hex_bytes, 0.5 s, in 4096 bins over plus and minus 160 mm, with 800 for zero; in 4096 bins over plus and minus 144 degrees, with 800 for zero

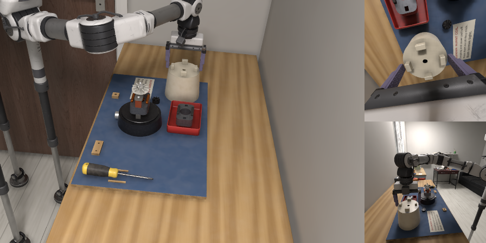R 61 692 1218, 0 100 -1, -100 0 5, 110. Base. Camera 827, 5 61 79, 100 -8 0

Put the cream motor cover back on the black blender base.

8007FF80C800800800568800800800
